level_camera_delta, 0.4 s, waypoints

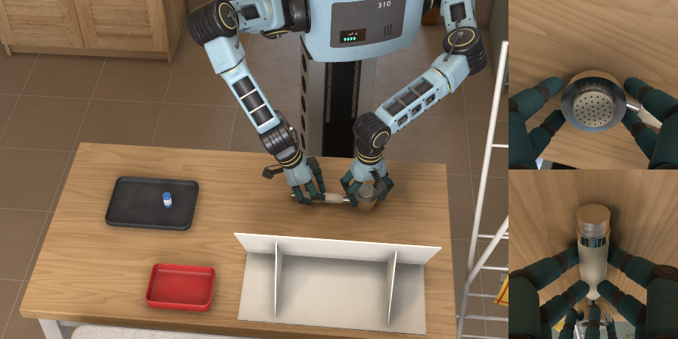R 105 1537 1337, 44 90 -5, 11 0 99, 17, tips 18 -17 130, 19 17 130, -19 11 129, -19 -12 129. L 229 1521 1321, 0 100 0, -96 1 -27, 55, tips 18 36 131, 19 -36 131, -19 -36 131, -19 36 131. Base. Camera 1562, -2 73 68, 100 3 0

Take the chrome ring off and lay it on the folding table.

R500501500500500502486t500530482i501456461m501468480r501532480 L500500499500596500499t500500499i500500500m500501500r500499499 B500500500
